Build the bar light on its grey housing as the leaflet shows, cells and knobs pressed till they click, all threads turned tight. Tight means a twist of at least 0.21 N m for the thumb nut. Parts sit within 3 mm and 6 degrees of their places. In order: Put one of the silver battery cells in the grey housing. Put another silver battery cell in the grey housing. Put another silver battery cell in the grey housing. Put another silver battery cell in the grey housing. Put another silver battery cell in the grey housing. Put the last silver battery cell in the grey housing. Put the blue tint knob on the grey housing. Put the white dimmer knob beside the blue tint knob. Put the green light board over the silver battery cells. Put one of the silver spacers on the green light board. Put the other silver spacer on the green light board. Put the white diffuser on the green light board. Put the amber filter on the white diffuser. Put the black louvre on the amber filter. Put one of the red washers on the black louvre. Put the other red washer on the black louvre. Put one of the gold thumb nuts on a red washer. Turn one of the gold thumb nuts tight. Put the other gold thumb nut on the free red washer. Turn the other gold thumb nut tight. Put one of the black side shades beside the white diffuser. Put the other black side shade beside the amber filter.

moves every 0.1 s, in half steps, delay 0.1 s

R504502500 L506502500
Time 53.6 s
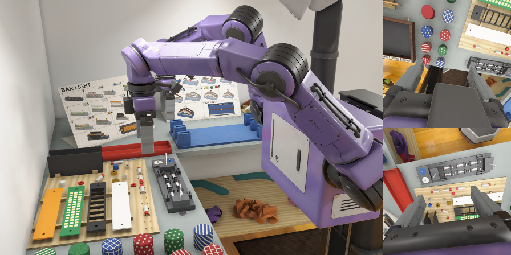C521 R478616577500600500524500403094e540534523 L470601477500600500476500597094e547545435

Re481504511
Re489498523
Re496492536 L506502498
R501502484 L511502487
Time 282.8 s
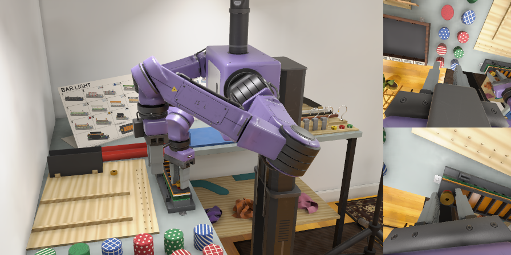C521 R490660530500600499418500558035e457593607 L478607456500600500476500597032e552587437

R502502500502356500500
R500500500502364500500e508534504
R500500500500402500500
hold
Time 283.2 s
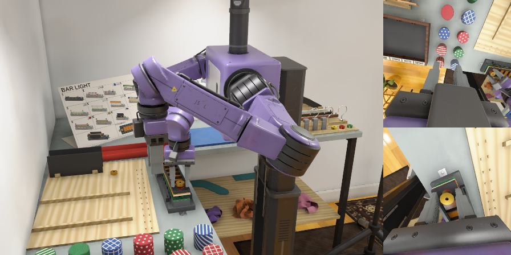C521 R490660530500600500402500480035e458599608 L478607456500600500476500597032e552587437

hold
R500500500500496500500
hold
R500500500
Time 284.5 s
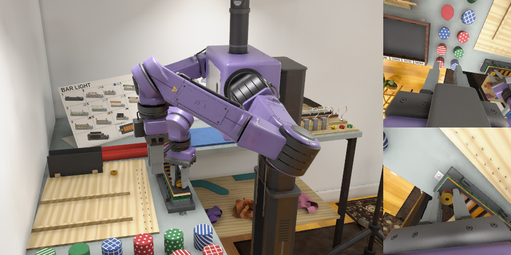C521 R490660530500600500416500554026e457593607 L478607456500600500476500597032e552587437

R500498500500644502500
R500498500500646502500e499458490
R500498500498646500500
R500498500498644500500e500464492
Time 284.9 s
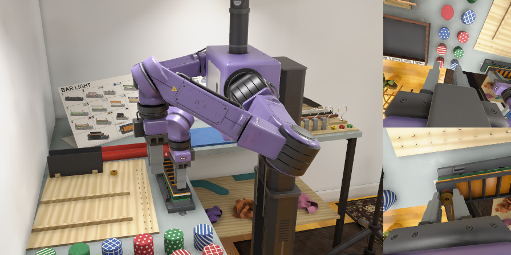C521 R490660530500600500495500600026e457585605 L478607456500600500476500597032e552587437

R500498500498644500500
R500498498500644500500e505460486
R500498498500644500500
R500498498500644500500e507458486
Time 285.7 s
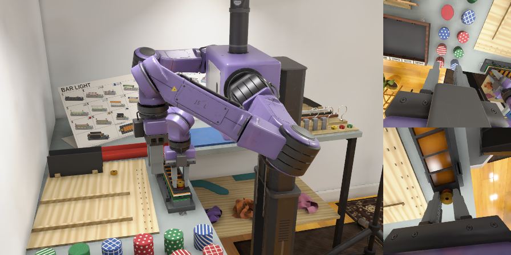C521 R490660530500600500600500506026e459572601 L478607456500600500476500597032e552587437

R500496500500644500500e517452483
R500496500500644500500
R500496500500644500500e523450479
R500496498498644500500
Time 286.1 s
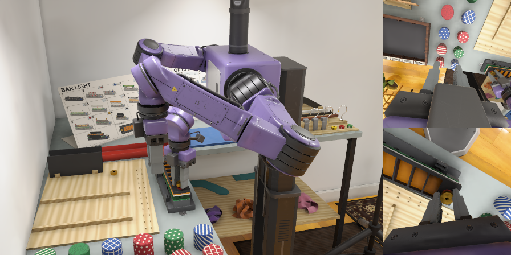C521 R490660530500600500572500430025e461564598 L478607456500600500476500597032e552587437

R500496498498644500500e529450478
R500496498498644500500
R500496498498620500500e529458482
R500496498500576500500
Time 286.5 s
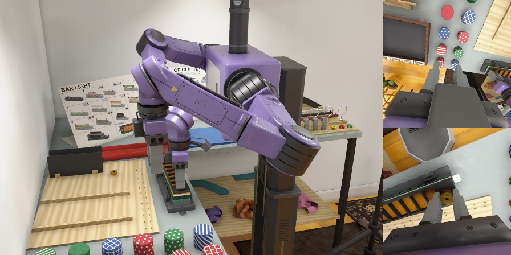C521 R490660531500600500497500400025e466556594 L478607456500600500476500597032e552587437

hold
hold
hold
hold
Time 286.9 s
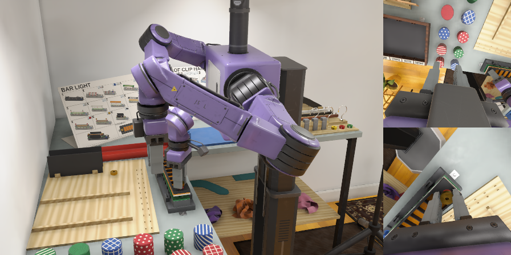C521 R490660531500600500464500407025e469553592 L478607456500600500476500597032e552587437

R500496498500452502510e487516509
R500496498500406502500
R500498500500368500500e467548524
R500502502500358500500e465554526
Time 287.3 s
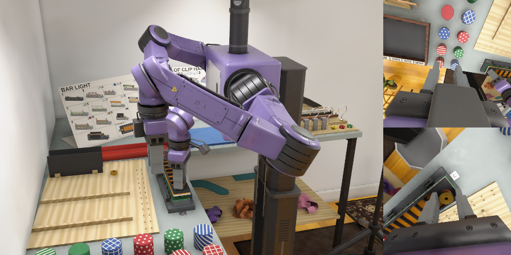C521 R490660530500600500484500401035e467554593 L478607456500600500476500597032e552587437

R500502502500356500500
R500502502500356502500e473554523
R500500500502356502500
R500500500502356500500e481554517
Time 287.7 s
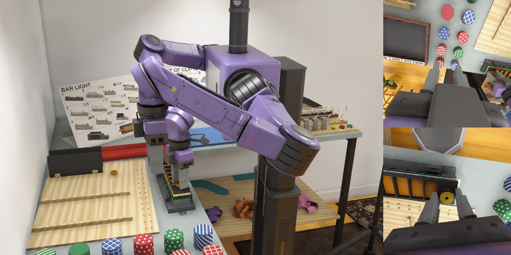C521 R490660530500600500561500421035e462563597 L478607456500600500476500597032e552587437

R498500500502356500500e483548519
R500502502502356500500e485552517
R500500502500356500500
R500500500500356500500e489546517
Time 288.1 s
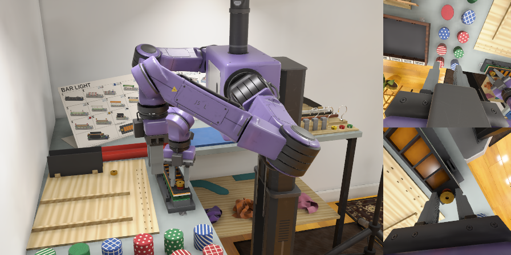C521 R490660530500600500600500493035e459571601 L478607456500600500476500597032e552587437

R500500500500356500500e491546514
R500502500500356502500e493546514
R500500500500358502500e495546514
R500500500500356502500
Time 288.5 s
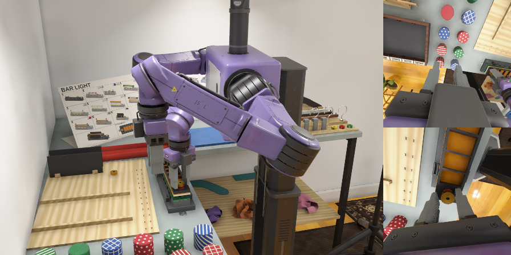C521 R490660530500600500573500569035e457579603 L478607456500600500476500597032e552587437

R500500500502356500500e497542514
R500502502502356500500
R502502500502356500500e502542508
R500500500500356500500
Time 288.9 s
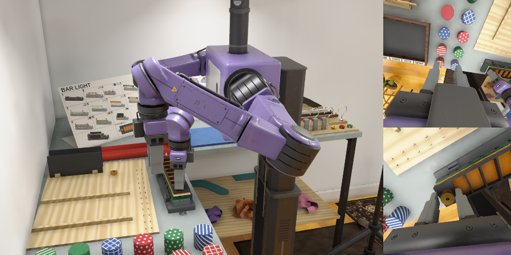C521 R490660530500600500498500600035e457586605 L478607456500600500476500597032e552587437

R500500500500356500500e503544510
R500500502500356500500
R500500502500356500500e506540508
R500500502500356500500e505538510
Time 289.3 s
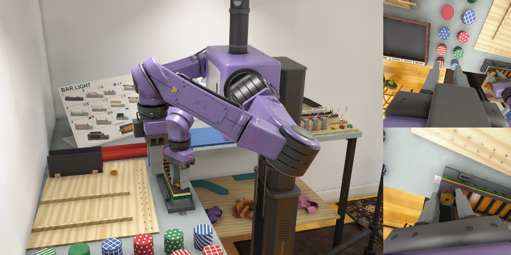C521 R490660530500600500418500558035e457594607 L478607456500600500476500597032e552587437

R500500500500356500500
R500502500500364500500e508534504
R500502500500402500500
hold
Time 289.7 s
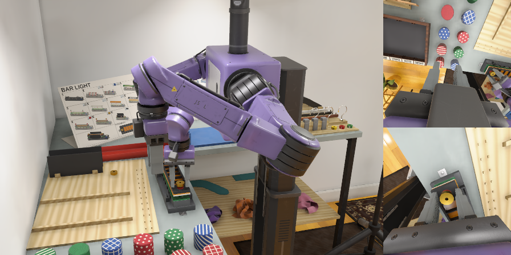C521 R490660530500600500401500489035e458598608 L478607456500600500476500597032e552587437

R500500500500482500500
hold
hold
hold
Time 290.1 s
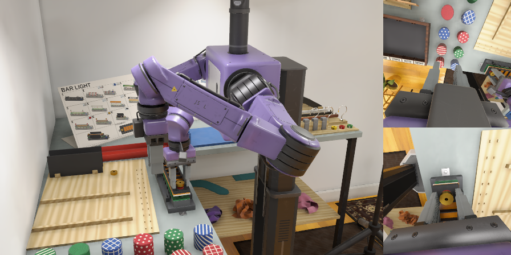C521 R490660530500600500406500467035e459600608 L478607456500600500476500597032e552587437

hold
hold
R502498502
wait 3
R500500500500546500485e498492498
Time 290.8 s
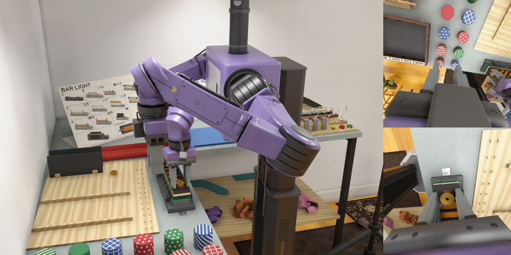C521 R490660530500600500406500467035e458600608 L478607456500600500476500597032e552587437

R500500500500592500500
R500500500500630500500e494472494
R500500500500640500500
R500500500500644500493e494466494
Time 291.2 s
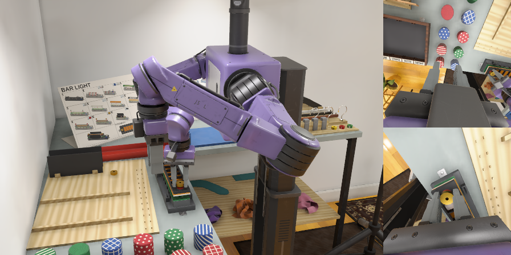C521 R490660530500600500401500516026e458597608 L478607456500600500476500597032e552587437

R500500500500644500504e494466496
R500500500500644500500
R500500500500644500500e496464494
R500500500500644500500e499464490
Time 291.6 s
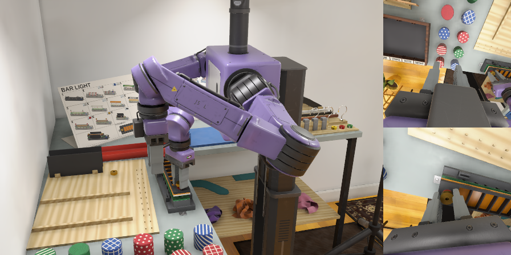C521 R490660530500600500454500589026e457589606 L478607456500600500476500597032e552587437

R500500500500644502500e498462492
R500500500500644502500e501460488
R500500500498644502500
R500500500498644500500e503460488
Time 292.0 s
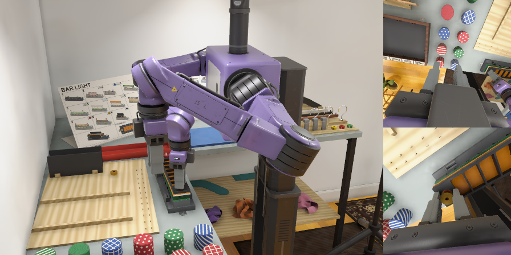C521 R490660530499600500535500594026e457583604 L478607456500600500476500597032e552587437

R500498500498644500500e502460492
R500498500498646500500
R500498500500646500500e507454488
R500498500500644500500
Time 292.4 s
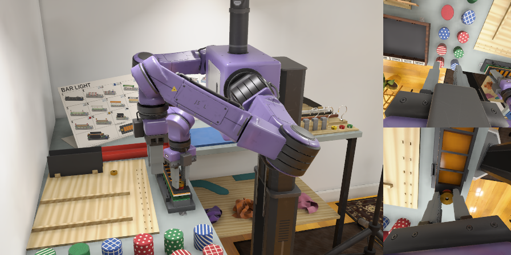C521 R490660530499600499589501546026e457578603 L478607456500600500476500597032e552587437

R500498500500644500500e511458485
R500498500500644500500
R500498500498644500500e513456487
R500498500498644500500
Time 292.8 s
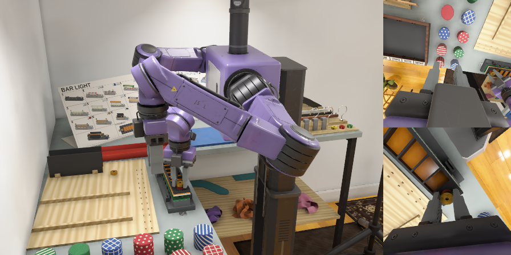C521 R490661530500600500594501465026e459570600 L478607456500600500476500597032e552587437

R500498500498644500500e519452483
R500498500500644500500
R500498500500644500500e525452479
R502498500498644500500
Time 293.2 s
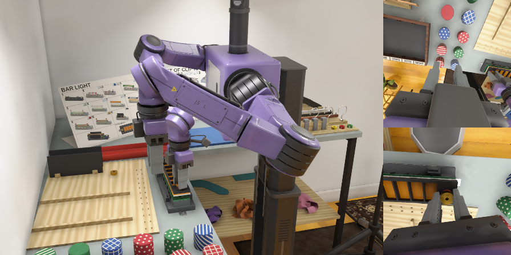C521 R490661531500600500537500407026e463562597 L478607456500600500476500597032e552587437

R502496500498636500500e531454480
R500496500498598500500
R500498500500554500500
hold
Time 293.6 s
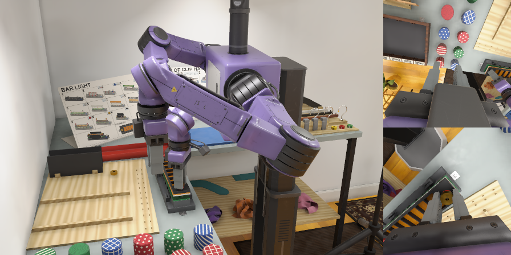C521 R490661531500600500468500405026e468554593 L478608456500600500476500597032e552587437

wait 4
R500496500
hold
hold
R500496500500454500510e485516511
R500496500500406500500
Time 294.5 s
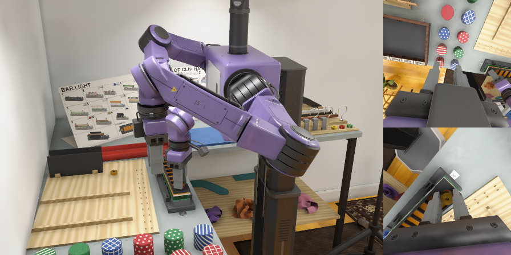C521 R490661531500600500465500406028e468554593 L478607456500600500476500597032e552587437

R500498500500370500500e467548524
R500500502502358500500e469552522
R498500502502358500500e471556522
R500502500502356500500
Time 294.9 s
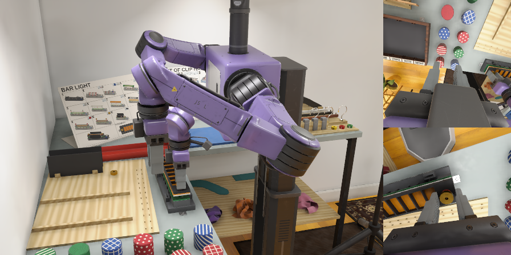C521 R490660530500600500524500403035e464559596 L478607456500600500476500597032e552587437

R500502500500356500500e477552523
R500502500500356500500
R500500502500356500500e483550519
R500500502500356502500e487548515
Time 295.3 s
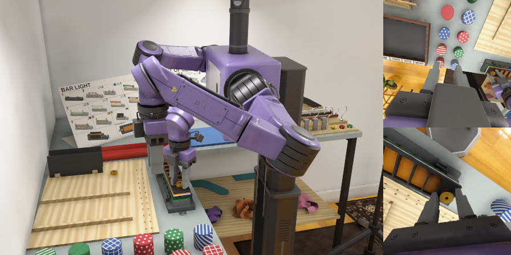C521 R490660530500600500588500453035e460568599 L478607456500600500476500597032e552587437

R500500500500356502500
R500500500500356502500e491546514
R500502500502356500500
R500502500502356500500e493548516
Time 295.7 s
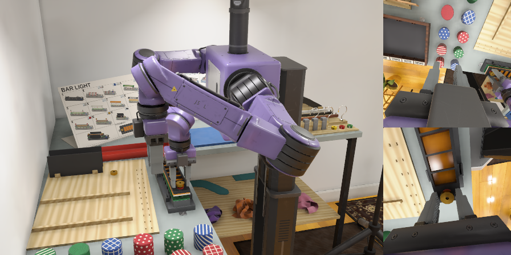C521 R490660530499600500594501533035e458575602 L478607456500600500476500597032e552587437

R500500500500356500500
R500500502500356500500e495546518
R500500502500356500500
R500502502500356502500e499544514
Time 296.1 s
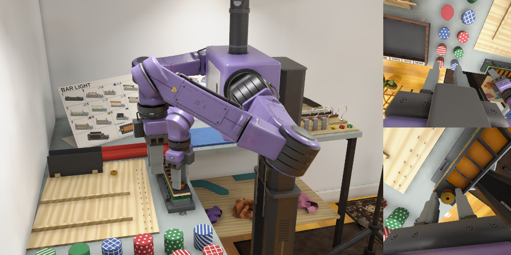C521 R490660530500600500539501592035e457583604 L478607456500600500476500597032e552587437

R500500500500356502500e501542510
R500500500500356500500
R500500500502356500500e504538508
R500502500502356500500
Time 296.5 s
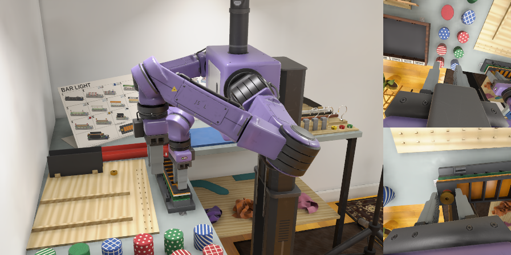C521 R490660530500600499458501591035e457590606 L478607456500600500476500597032e552587437

R500500500500356500500e506538508
R500500500500356500500e505538510
R502500502500356500500
R500500502500364500500e508534506
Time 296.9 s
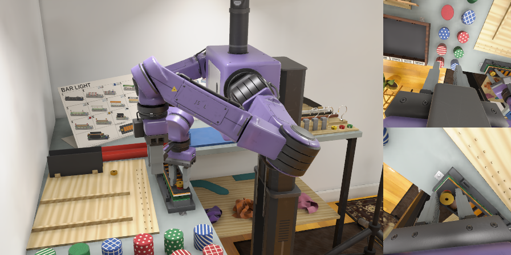C521 R490660530500600500402500520035e458597608 L478607456500600500476500597032e552587437

R500500500500402500500
hold
hold
R500500500500496500500
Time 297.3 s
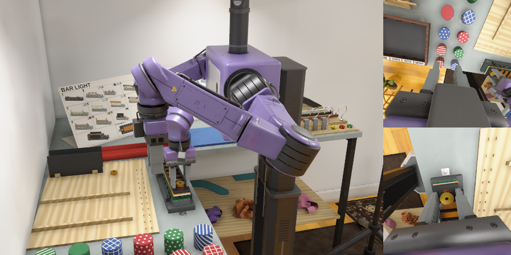C521 R490660530500600500405500468035e459600608 L478607456500600500476500597032e552587437

hold
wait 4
R502502502
hold
hold
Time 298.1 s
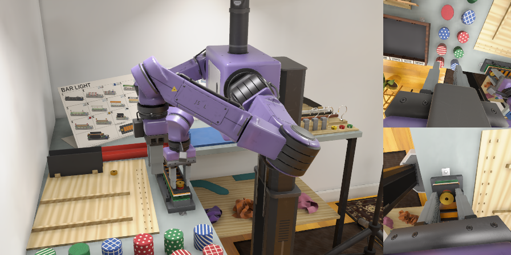C521 R490660530500600500406500467035e459600608 L478607456500600500476500597032e552587437

hold
R500500500500546500485e498492498
R500500500500592500500
R500500500500630500500e492468496
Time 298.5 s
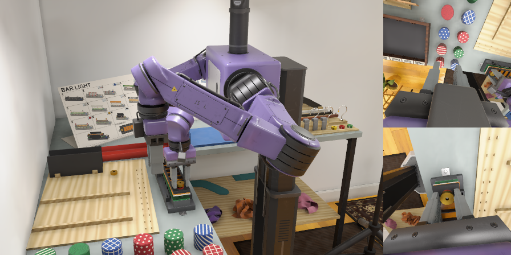C521 R490661530500600500402500478026e459600608 L478607456500600500476500597032e552587437

R500500500500640500500e492466496
R500500500500644500500e494470494
R500500500500644500493
R498500500498644500500e496468492
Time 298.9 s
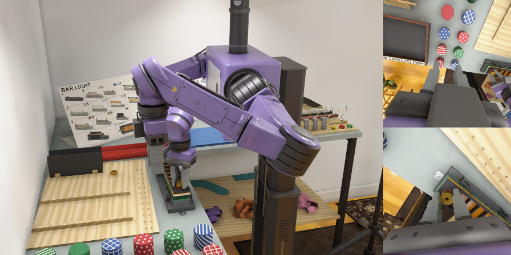C521 R490661530500600500416500555026e457595607 L478607456500600500476500597032e552587437

R498500500498644502500
R498498500500644502500e499466490
R498498500500644500500
R498498500500646500500e501464488
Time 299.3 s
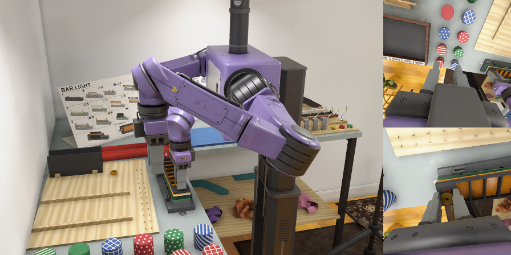C521 R490661530499600500484500599026e457588606 L478607456500600500476500597032e552587437

R498498500498646500500
R498498500500644500500e503458486
R498498500500638500500e503460488
R498498500500614500500
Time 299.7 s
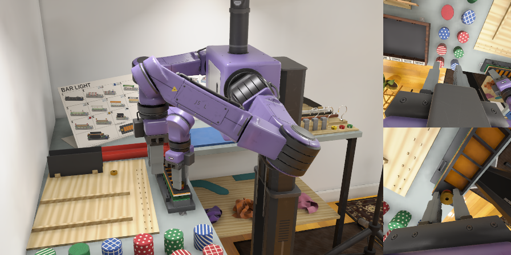C521 R490661530500600500562500578026e457582604 L478607456500600500476500597032e552587437

R498498502500584500500
R498498502500562500500e502482496
R500498502500550500500
R500498502500548500500
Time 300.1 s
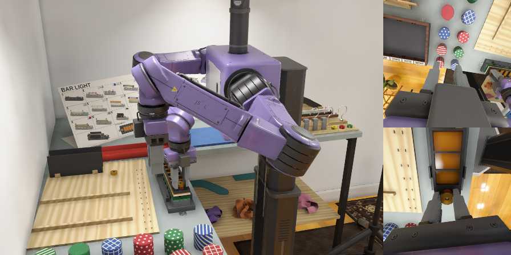C521 R490661530500600500594500535026e458577602 L478608456500600501476499597032e552588437

R500498502500552500500e502484496
R500498502500578500500
R500498502500604500500e507470490
R500498502500600500500
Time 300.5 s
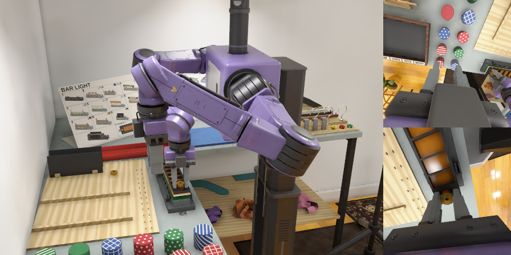C521 R490661530500600500600500503026e458574601 L478607456500600500476500597032e552587437

R500498502500580500500
R500498502500560500500e506480492
R500498500500552500500
R500498500500548500500
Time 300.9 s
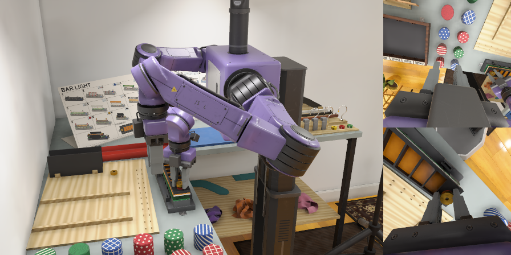C521 R490661530500600500591500458026e459570600 L478607456500600500476500597032e552587437

R500500502500490500500e500500500
Re496508506
hold
R500500500
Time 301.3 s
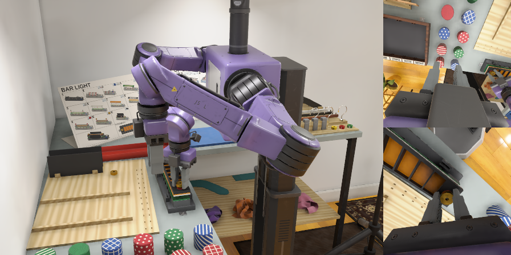C521 R490661530500600500590500457026e460569599 L478607456500600500476500597032e552587437

hold
R500500500500502500490
R500500500500512500500
R500500500500522500500
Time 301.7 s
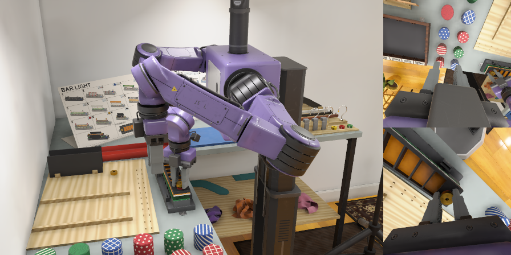C521 R490661531500600500591500458025e459569600 L478607456500600500476500597032e552587437

R500500500500530500500
R500500500500530500500
R500500500500522500500
hold
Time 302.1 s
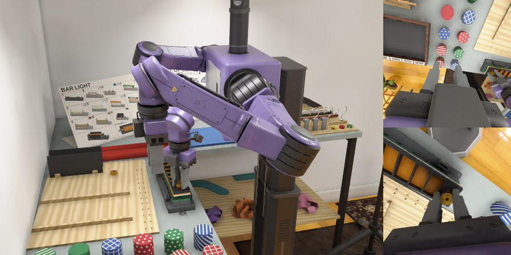C521 R490661531500600500583500444025e460567599 L478607456500600500476500597032e552587437

hold
hold
R500500500500516500500e500500500
R500500500500526500500
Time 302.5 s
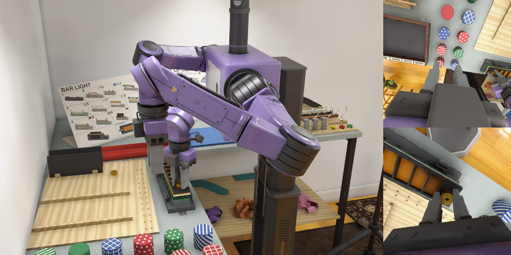C521 R490661531500600500581500441025e460567599 L478607456500600500476500597032e552587437

R500500500500526500500
hold
hold
hold
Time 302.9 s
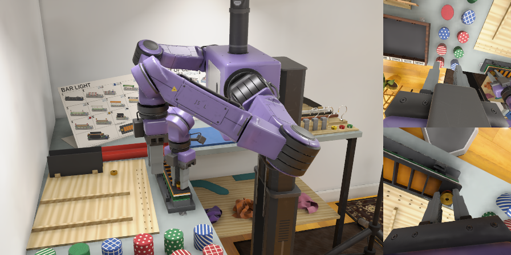C521 R490661531500600500575500434025e461566598 L478607456500600500476500597032e552587437

hold
R500500500500502500515
hold
hold
hold
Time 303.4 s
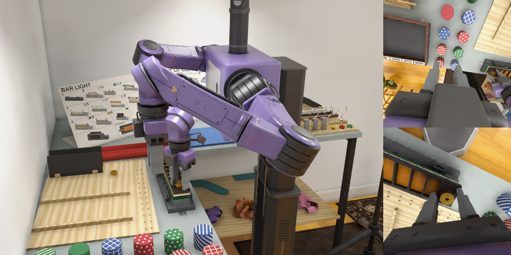C521 R490661530500600500574500433040e461566598 L478607456500600500476500597032e552587437

R498488502
R494468508500494500500
R481452517500484500500e488480535
R464448532500468500500e479484559
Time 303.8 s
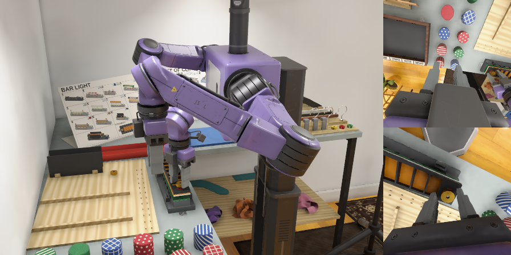C521 R490658531500600500575500434040e461565599 L478607456500600500476500597032e552587437

R445458549500454500500e472496577
R430476562500442500500e471506587
R422492570500434500500e471520597
R418506574500430500500e475532599
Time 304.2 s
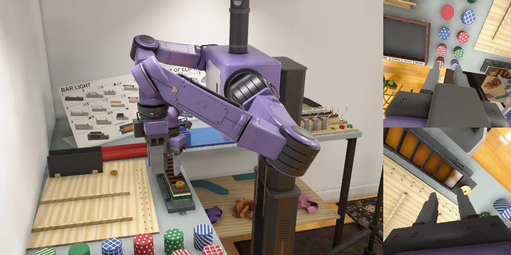C521 R481652539500600500590500456040e457563610 L478607456500600500476499597032e552587437

R416514573502428500500e481534595
R418522574502428500500e487538591
R418526574502428502500e493538588
R418528576500428502500e497544586
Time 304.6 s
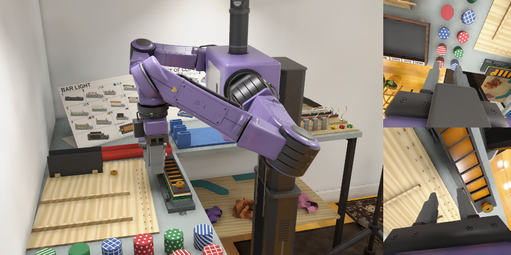C521 R465655552500600500600500501040e452571631 L478607456500600500476499597032e552588437

R418530576500428500500e503542586
R418528576500428500500e508540581
R418530576502428500500e510540573
R416528573502428502500
